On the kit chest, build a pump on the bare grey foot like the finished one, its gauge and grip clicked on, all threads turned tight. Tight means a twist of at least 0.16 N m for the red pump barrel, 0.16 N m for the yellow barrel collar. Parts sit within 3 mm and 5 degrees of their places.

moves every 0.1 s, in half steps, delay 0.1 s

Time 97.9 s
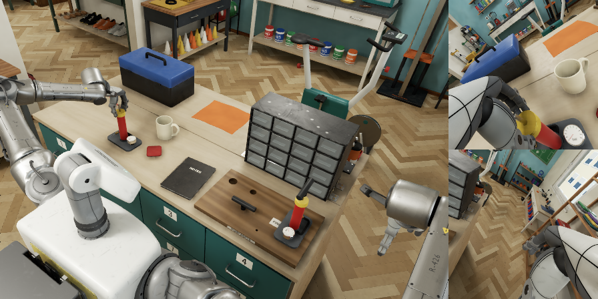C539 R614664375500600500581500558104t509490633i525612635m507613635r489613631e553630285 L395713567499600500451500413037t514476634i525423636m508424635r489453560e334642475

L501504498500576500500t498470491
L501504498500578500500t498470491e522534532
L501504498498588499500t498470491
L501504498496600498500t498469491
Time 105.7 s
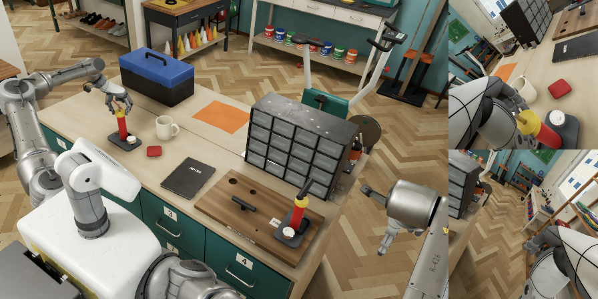C539 R614665375500600500581500558104t509490633i525612635m507613635r489613631e553629285 L396714568500600501400500496036t514476634i525423635m506424635r489453560e346652487

L503500495497548501500t501471491
L501500494497524501500t501471491
L500500496t501471491
Lt501471491
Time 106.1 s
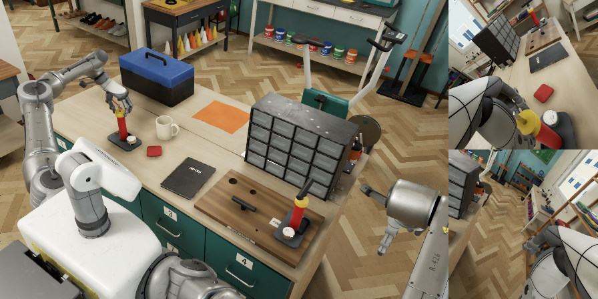C539 R614664375500600500581500559104t509490633i525612635m507613635r489613631e553629284 L396714568501600500402501518036t514476634i525423635m506424635r489453560e353655492

Lt500474493i499512497m500510497
Lt500485497i499507499m500505499
Lt500499500i500501500m500501500
Lt500501500i500499500m500499500
hold
Lt500499500i500498500m500499500
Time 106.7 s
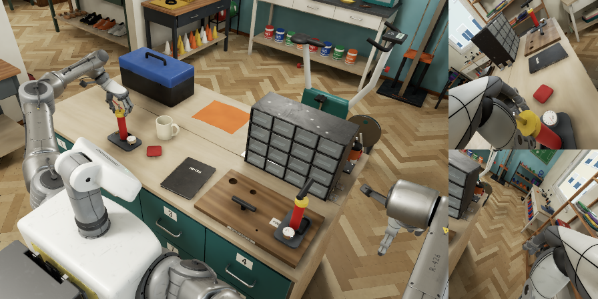C539 R614665375500600500581500558104t509490633i525612635m507613635r489613631e553629284 L396714567501600500402501518041t514479634i526422635m506423635r489453560e353655492

Lt500499500m500498500
Lt500502499i500496500m500496500
Li500498500
Lt500502499
Lt500501500
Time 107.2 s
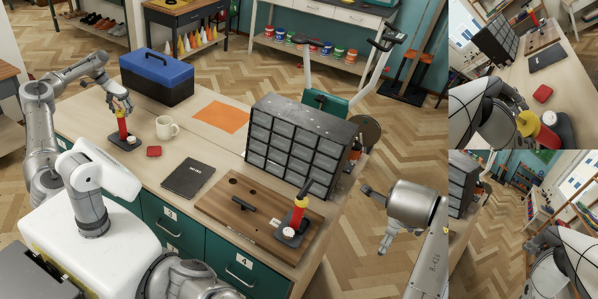C539 R614664375500600500581500558104t509490633i525612635m507613635r489613631e553629284 L396714567500600500402500518045t514480634i526418635m506420635r489453560e353655492

L499498497500490500500t499503501i500497500m500497500r500502505
L498498499500470500500r500503507
L496496498500444500500t500501500m501497500r500502508
L495496497502416501500r500501506e430462449
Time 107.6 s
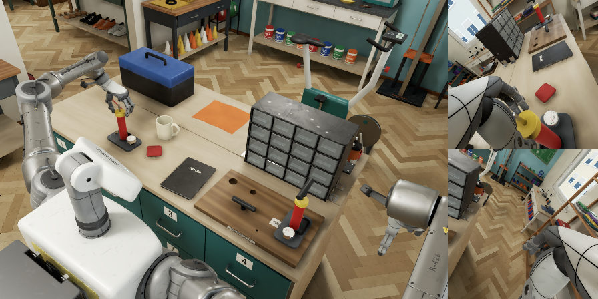C539 R615665375500600500581500558104t509490633i525612635m507613635r489613631e553629284 L396714568500600499400500502051t513484634i526416635m506416635r489456566e346653488

L496496495502404501500
L498496495503412499500r500500502e452466454
L501498498503420499500r500500501
L501498498501422498500r500500501
